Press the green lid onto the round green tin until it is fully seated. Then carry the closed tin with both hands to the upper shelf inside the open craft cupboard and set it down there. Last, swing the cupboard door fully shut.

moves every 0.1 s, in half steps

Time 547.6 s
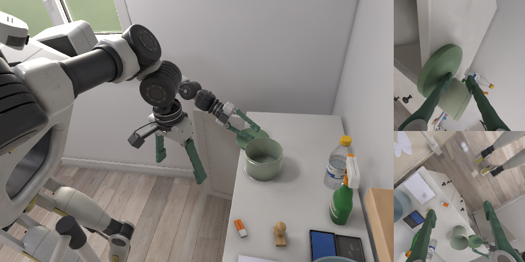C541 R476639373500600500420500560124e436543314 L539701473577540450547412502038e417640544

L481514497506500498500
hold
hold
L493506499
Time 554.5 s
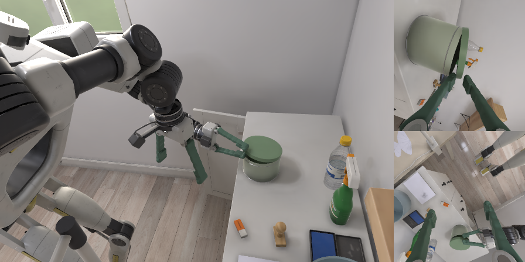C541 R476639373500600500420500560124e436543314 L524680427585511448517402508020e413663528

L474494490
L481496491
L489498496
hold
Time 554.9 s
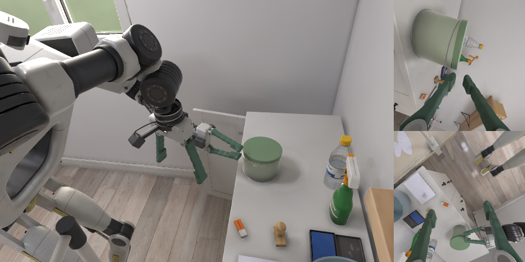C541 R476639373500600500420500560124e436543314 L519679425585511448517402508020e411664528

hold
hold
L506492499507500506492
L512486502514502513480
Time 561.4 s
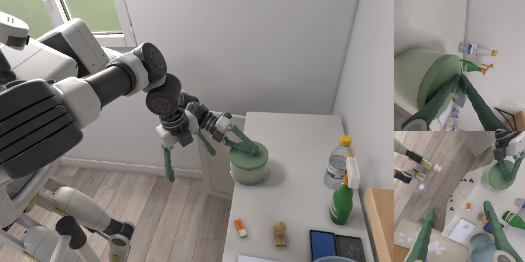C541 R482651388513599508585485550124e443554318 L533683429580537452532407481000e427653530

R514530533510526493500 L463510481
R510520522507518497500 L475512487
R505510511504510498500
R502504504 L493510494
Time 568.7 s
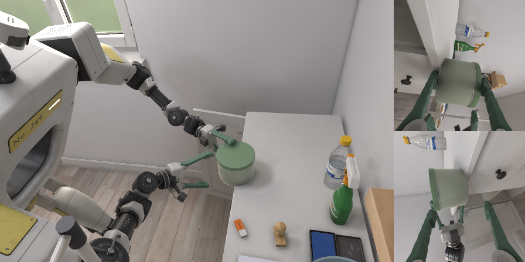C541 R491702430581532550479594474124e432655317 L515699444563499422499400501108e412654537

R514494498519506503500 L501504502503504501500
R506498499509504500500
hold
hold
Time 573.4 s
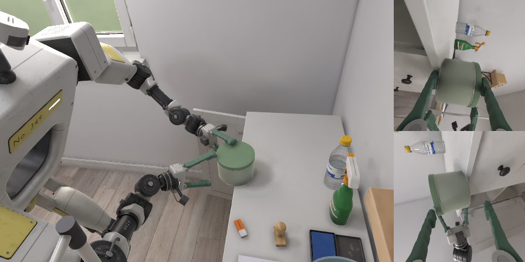C541 R494701430582527550477596486124e430657317 L515699444561499421499400501108e412653537

R538496518
R543498519
R539500516e497504514
R529500511501498502463e493508509
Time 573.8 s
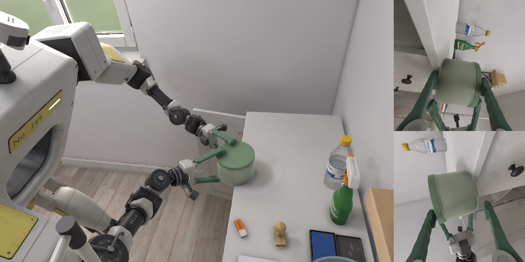C541 R502700434582527550477596486124e430657321 L515699444561499421499400501108e412653537

R517502508
R508500503500500500500
R503500501
hold
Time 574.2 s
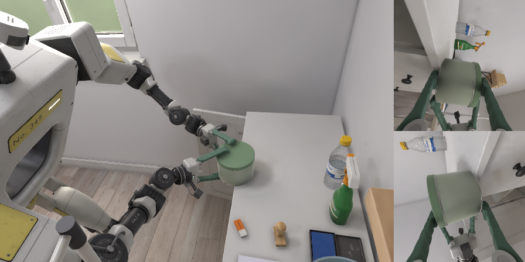C541 R505700435582527550477596486111e429657322 L515699444561499421499400501108e412653537

hold
hold
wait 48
Re490512498
Re475528498
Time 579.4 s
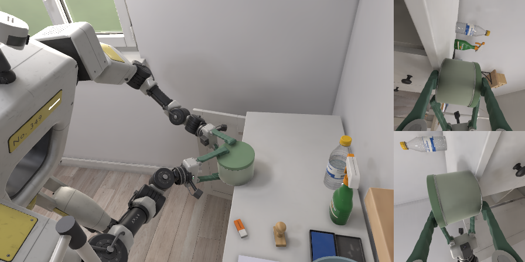C541 R505700435582527550477596486110e429658322 L515699444561499421499400501107e412653537

Re467536499
Re464538502
Re463538505
Re461536506
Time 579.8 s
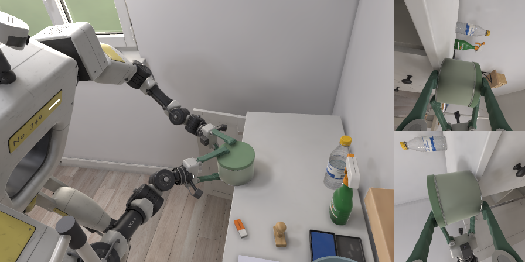C541 R505700435582527550477596486110e421666322 L515699444561499421499400500107e412653537

Re460534509
R498500501e468526507 L498500501
R494494502 L494494501
R489486505500496500500 L487488506500496500500
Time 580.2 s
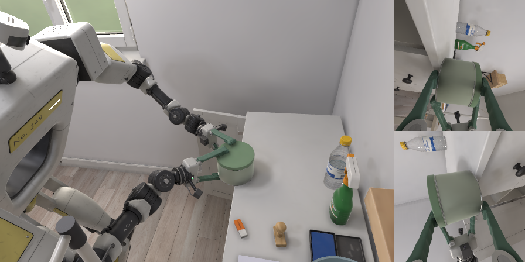C541 R504700435582527550477596486110e415672323 L514699444561500421500400500107e412653538

R482480508500490500500 L477480512500490500500
R475482513500480500500 L469484518500480500500
R473488518500472500500 L463490525501472497500
R473496523500466500500e523476462 L459496531501468497500
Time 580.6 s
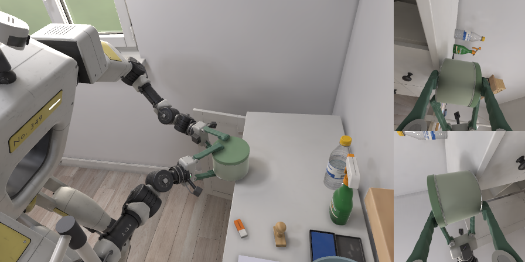C541 R499697437574528561478596483110e416670317 L508696448572500430501400500107e404650542

R473498527500462500500e530470468 L458498533501464497500
R473498529500462500500e531468476 L459500535499464498500
R471500530500462500500e532468484 L456500534499464498500
R474500531500462500500 L456500534501462497500
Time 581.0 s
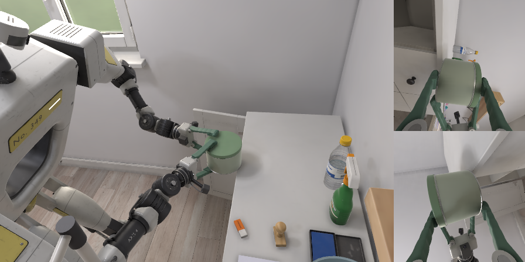C541 R494696442557527577483596478110e423663311 L500696455586500449501400500107e391653542

R474500531500462500500 L458500533501462497500e442536473
R476498534498462501500 L459498535501462497500e444538467
R476496536498462501500 L459496537499462498500
R475496539499464498500 L458496538501462497500
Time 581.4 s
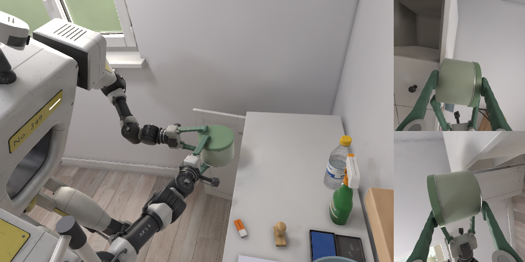C541 R488696450529527592491596474109e430656313 L490695464598500480501400500107e378661535

R476494541499464498500 L458494538502464499500
R475494543499464498500 L458494538502464499500
R478494544497462499500 L459494537500462500500
R475494543497464499500 L461494536502464499500e430538424
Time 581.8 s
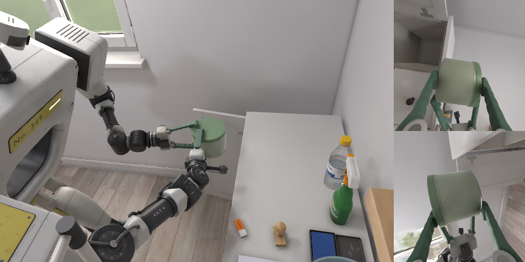C541 R483695458506526596498596474109e437647326 L481694471600500504500400500107e365670523

R475494543497466499500 L462494534501466497500e424532415
R477496538499472498500 L465494530502470499500e436524423
R486496528499482498500 L476496521502478499500e458516442
R492500517499490498500 L488500512502488499500e475508467
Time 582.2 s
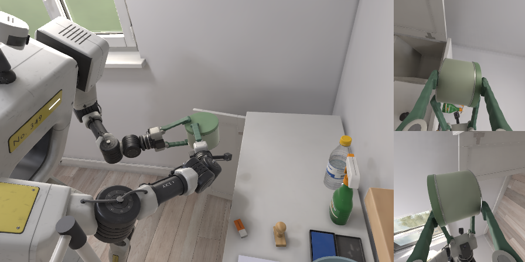C541 R478694466481527595505596474109e439639344 L473693479595500530500400501107e352675507

Le490504487
R499500503498500501500 L499500498
hold
hold
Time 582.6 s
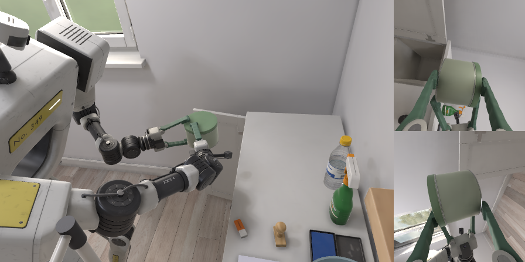C541 R478694467479527594506596474109e439638346 L472693479595500532500400501107e350675505

R501500502
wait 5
R501504502 L502504499
R499514503e499514503 L501512497e490510491
R499522503e501528502 L499522498503500501500e483518486
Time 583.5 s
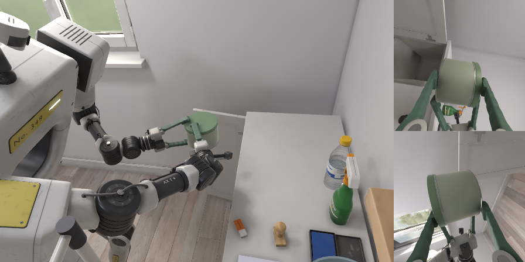C541 R478694467479527594506596474109e439639346 L473694479595500531500400501107e350676505

R499530503e502536499 L499528498e483526486
R499534503e502540499 L500534500e486532488
R499542503e501546502 L500542500e488536488
R499550503e499548507 L501548497e489538485
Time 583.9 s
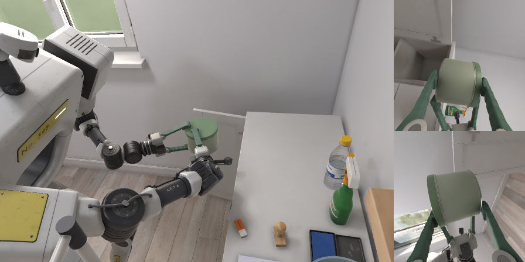C541 R478703467479527594505596474109e439648347 L472702480595500531500400501107e346682502

R501552502e498546512 L501552497e491538484
R501546502e502544504 L502546499e493536488
R501540502e504542498 L502540499e494536492
R501540502e504542498 L501538497e497536493
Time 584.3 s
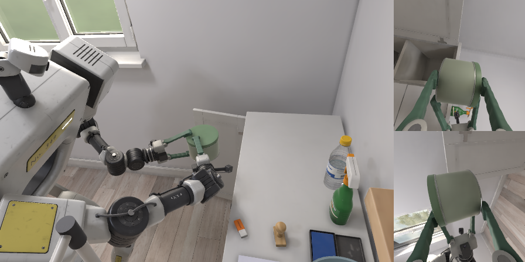C541 R478713467479527594505596474109e439658348 L472713479595500531500400501107e345690500

R501540502e504544498 L502540499e496536491
R501542502e504544498 L502542499e496536491
R499540503e503544497 L502540499e497536493
R499538503e505544496 L501538497e497534493
